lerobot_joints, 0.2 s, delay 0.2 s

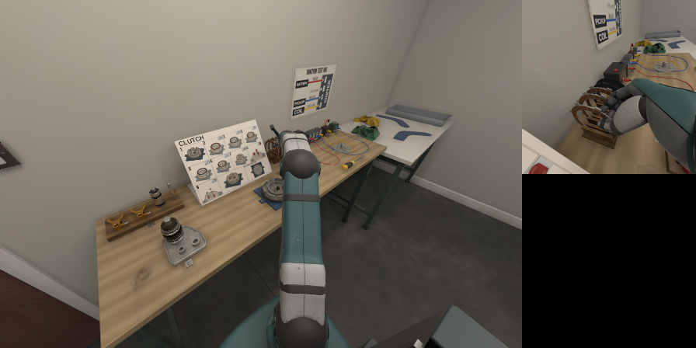R joints 35 41 69 15 63, 727 -420 120, 72 15 -68, 16 -99 -5, 10, tips 15 34 124, 24 60 126, 6 57 124. Torso joints 476. Base. Head -32 37. Camera 13 127 592, 68 -42 -60, -53 -85 0
{"j1.pos": 34.9, "j2.pos": 41.1, "j3.pos": 68.7, "j4.pos": 15.1, "j5.pos": 63.4, "grip.pos": 10, "thumb_x.pos": 15.3, "thumb_y.pos": 34.0, "thumb_z.pos": 124.5, "index_x.pos": 24.3, "index_y.pos": 60.1, "index_z.pos": 125.9, "middle_x.pos": 6.1, "middle_y.pos": 57.3, "middle_z.pos": 124.5, "t1.pos": 475.9, "forward.pos": 0.0, "left.pos": 0.0, "turn_left.pos": 0.0, "pan.pos": -31.9, "tilt.pos": 37.1}

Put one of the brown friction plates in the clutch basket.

{"j1.pos": 34.8, "j2.pos": 41.2, "j3.pos": 68.6, "j4.pos": 15.1, "j5.pos": 63.4, "grip.pos": 0, "thumb_x.pos": 15.3, "thumb_y.pos": 42.9, "thumb_z.pos": 124.6, "index_x.pos": 23.5, "index_y.pos": 50.7, "index_z.pos": 125.2, "middle_x.pos": 6.2, "middle_y.pos": 50.4, "middle_z.pos": 125.5, "t1.pos": 475.8, "forward.pos": 0.0, "left.pos": 0.0, "turn_left.pos": 0.0, "pan.pos": -31.9, "tilt.pos": 37.1}
